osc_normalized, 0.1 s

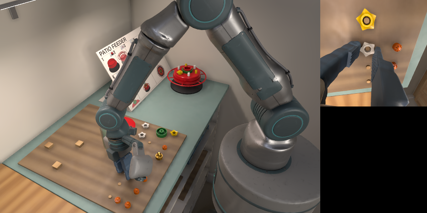R 408 257 22, -14 3 -99, -96 23 15, 29. Base. Camera 64 645 694, 39 -69 -61, -88 -48 -1

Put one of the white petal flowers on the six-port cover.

[0.002, -0.002, 0.005, 0.003, 0.002, -0.006, 0.44, 0.000, 0.000, 0.000]
